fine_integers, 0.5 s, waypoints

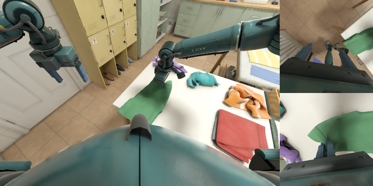R 503 -124 912, 10 -6 -99, -84 52 -12, 8. L 399 266 1052, 0 0 -100, 3 -100 0, 90. Base. Head 0 52. Camera 105 0 1333, 62 0 -78, 0 -100 0
50269,-12432,91176,-14991,26930,-1616,758,39882,26634,105227,31397,515,52,8959,0,0,0,-13,9010

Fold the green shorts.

49218,-11774,92072,-14691,26578,-2743,0,39879,26621,105215,31394,515,56,8959,-4,-7,0,-15,9007
